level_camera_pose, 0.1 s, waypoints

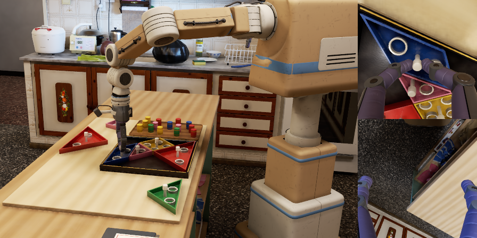R 363 258 1865, 0 100 0, -89 0 -46, 126, tips 0 -74 146, 0 74 147. L -176 535 1327, 1 100 -1, -30 1 95, 9, tips 0 13 145, 0 -12 146. Base. Camera 1430, 1 31 95, 100 -3 0
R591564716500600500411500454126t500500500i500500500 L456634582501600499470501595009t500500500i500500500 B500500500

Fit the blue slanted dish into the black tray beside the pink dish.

Lt500501500i500498500 B501500500
